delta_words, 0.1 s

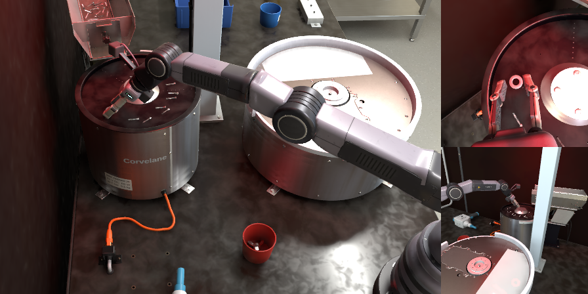R -193 760 831, -60 78 17, 28 0 96, 30. Camera 1017, 4 73 69, 100 -6 0

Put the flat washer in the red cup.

R right 1 down 4 tipaway 0 close 1
